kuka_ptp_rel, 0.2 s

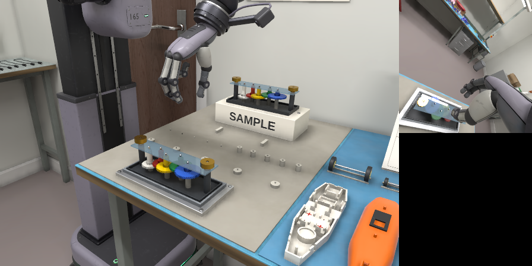R joints 116 36 49 88 97 100 -26, 497 -245 189, 0 0 -100, -38 -93 -1, 33, tips 12 17 104, 20 62 105, 5 62 105, -8 34 56. Torso joints 791. Base. Camera 822 -649 342, -55 73 -40, 80 60 0

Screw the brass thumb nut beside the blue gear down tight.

PTP_REL {A1 0.46, A2 0.35, A3 -0.01, A4 0.59, A5 0.06, A6 0.25, A7 0.12}
GRIP(32.8)
